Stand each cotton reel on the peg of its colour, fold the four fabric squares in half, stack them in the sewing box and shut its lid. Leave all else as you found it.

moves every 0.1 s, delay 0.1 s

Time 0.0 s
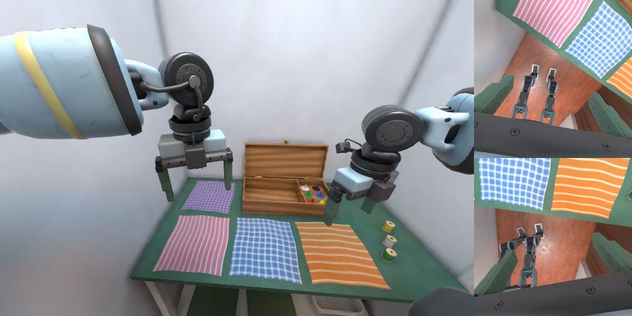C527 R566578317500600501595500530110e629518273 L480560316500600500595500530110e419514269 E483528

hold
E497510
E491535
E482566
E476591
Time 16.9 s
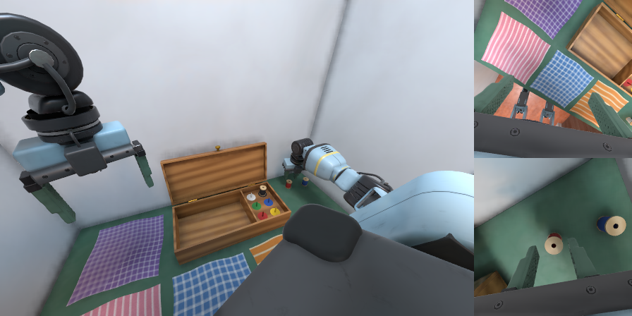C532 R570641413497598520600500510044e594586328 L444558299500600500574500567110e408512231 E458533

R500500500
R500501500
R500507501
R500515502
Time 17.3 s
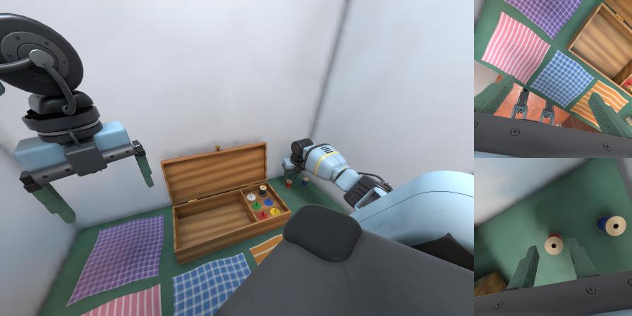C532 R570642413498598521600500510044e593587328 L444558299500600500574500567110e408512231 E458533

R499521501
R500524500
R500520500
R500513500
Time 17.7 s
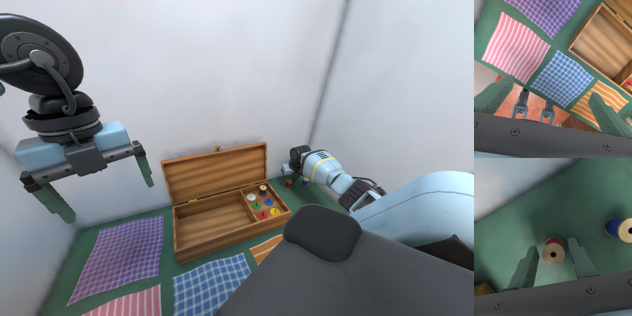C532 R570651414498598520600500510044e590591328 L444558299500600500574500567110e408512231 E458533

R500506500
hold
hold
R500499500501500500495
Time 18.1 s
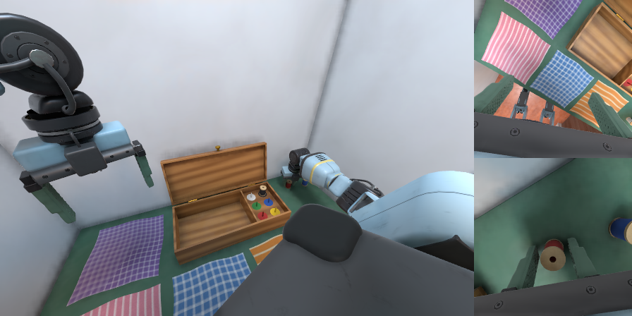C532 R570653414498598520600500510044e590591328 L444558299500600500574500567110e409512231 E458533

hold
R500500500500500500495
hold
R500501500500500500495
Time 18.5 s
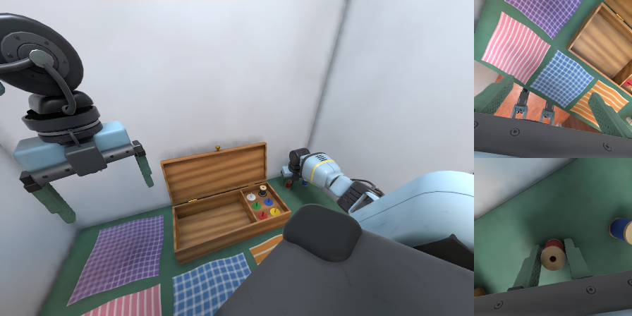C532 R570653414498598521600500510034e590591327 L444558299500600500574500567110e409512231 E458533

hold
R500500500500500500495
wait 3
R500489500
R500477499
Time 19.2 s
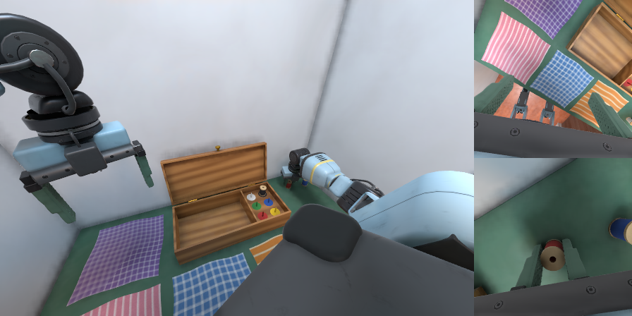C532 R570652414498598521600500510029e590591327 L444558299500600500574500567110e409512231 E458533

R500467497
R500462492499498500500
R499463483499497500500
R497468474500497500500
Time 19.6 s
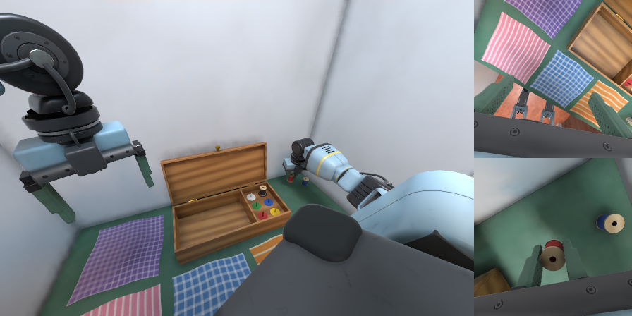C532 R570637411497598521599500512029e595586327 L444558299500600500574500567110e409512231 E458533

R492476468500496500500
R487481466499496500500
R481486465499496500500
R477489466499496500500
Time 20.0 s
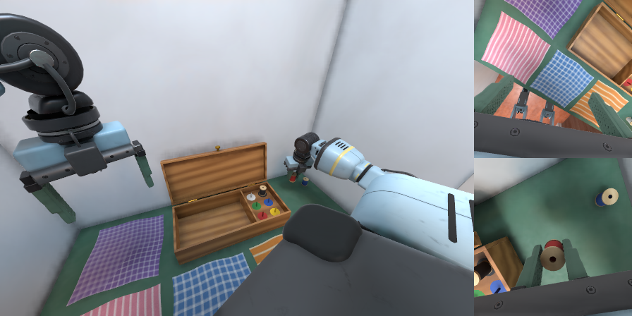C532 R564626395497598521598499518029e608579319 L444558299500600500574500567110e408512231 E458533

R474492467499496500500
R473494468499497501500
R472497468499497501500
R471498469500496500500
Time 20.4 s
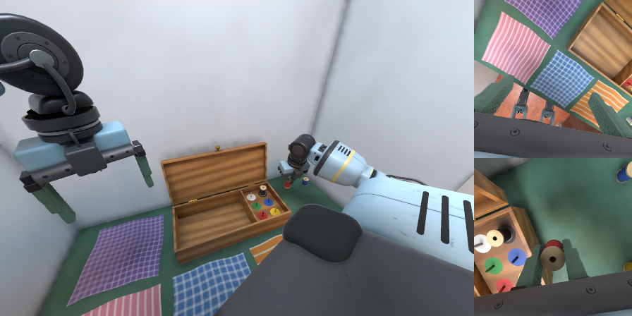C532 R554623382496598521597500523029e610581317 L444558299500600500574500567110e408512231 E458533

R470500469500496500500
R469501470499496500500
R468502471499496500500
R468503472500496501500
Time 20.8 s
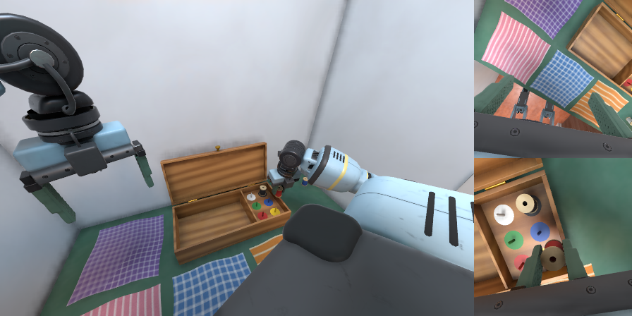C532 R539623367495598520596499529029e608582318 L444558299500600500574500567110e409512231 E458533

R468506472500496501500
R471508474499496500500
R479510481499497500500
R488511489500498501500
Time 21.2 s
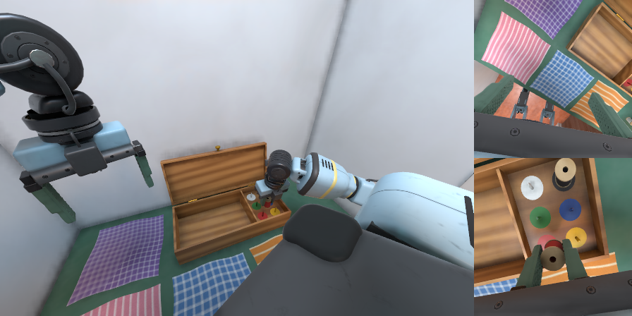C532 R527627356494598519594499534029e603587321 L444558299500600500574500567110e409512231 E458533

R495508495
hold
hold
hold
R500504500
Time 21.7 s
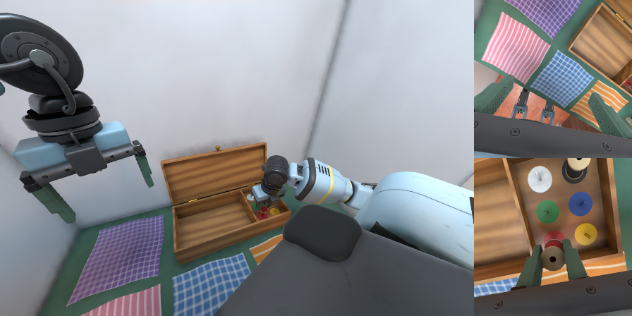C532 R526629355493598519594500535029e602588321 L444558299500600500574500567110e408512231 E458533

R500507500
R500508500
R500507501
R500508500
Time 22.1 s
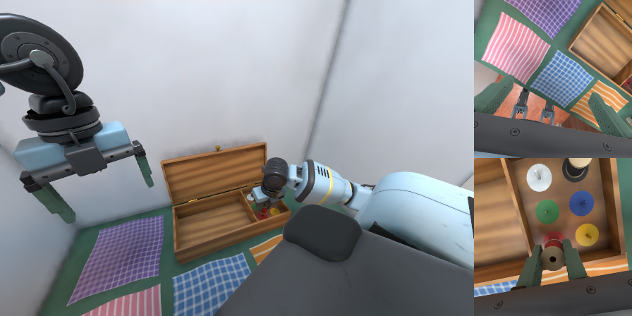C532 R526632355493598519594500535029e602589320 L444558299500600500574500567110e408512231 E458533

R500510500
R500511500
R500510500
R500509500
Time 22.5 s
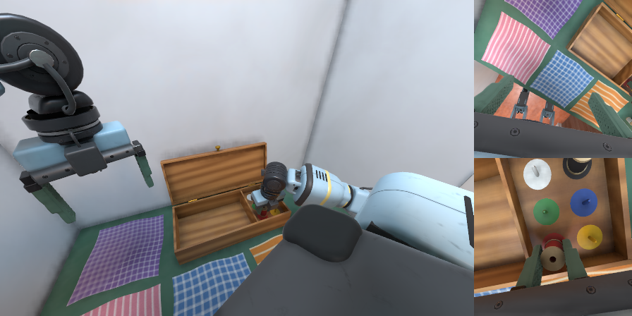C532 R526635355493598519594500535029e602591319 L444558299500600500574500567110e408512231 E458533

R500507500
hold
R500501500
hold
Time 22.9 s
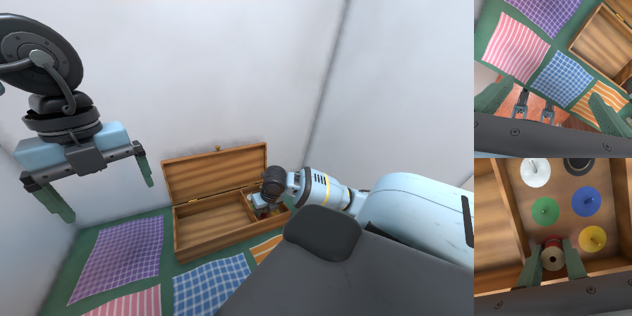C532 R526638355493598519594500535029e602592318 L444558299500600500574500567110e408512231 E458533

hold
R500500500500500500515
hold
hold
hold
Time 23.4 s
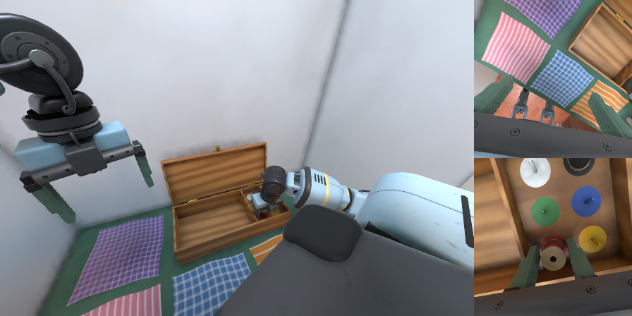C532 R526639355493598519594500535044e602592318 L444558299500600500574500567110e408512231 E458533

hold
hold
R500488500
R501476501500501500500
R507471507500505499500
